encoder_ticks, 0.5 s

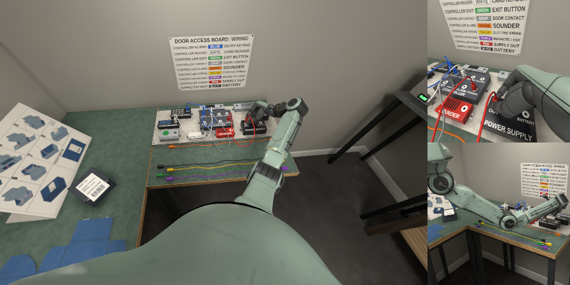R joints 18 44 63 47 -89 -18, 764 -18 932, -18 54 -82, 95 32 1, 0, tips 20 43 149, 21 70 150, 8 54 76, -13 52 68. Torso joints 596. Base. Head 14 53. Camera 101 17 1568, 58 14 -80, 23 -97 0
2251,2546,2768,2582,1031,1847,0,20,43,149,21,70,150,8,54,76,-13,52,68,596,0,0,2048,2202,2651

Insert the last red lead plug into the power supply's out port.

2249,2543,2756,2579,1042,1839,0,23,71,138,26,42,138,8,54,76,-13,52,68,596,0,0,2048,2200,2652
